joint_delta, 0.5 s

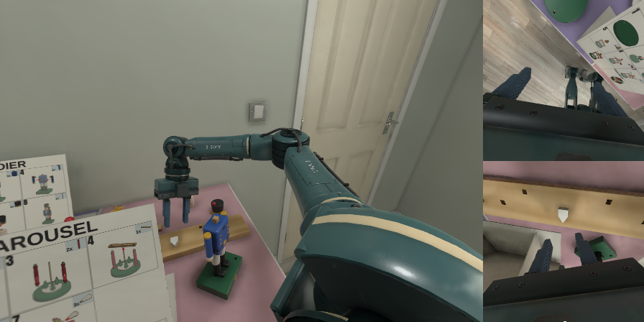R joints 99 53 -102 84 -63 86 41, 480 -269 110, -18 31 -93, -25 -93 -26, 42. L joints -22 139 39 87 -46 97 -154, 429 307 357, 0 0 -100, 0 -100 0, 110. Torso joints 323. Base. Head -52 25. Camera 86 -72 483, 56 -71 -42, -78 -62 0

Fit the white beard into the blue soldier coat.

R506414457446460523683500
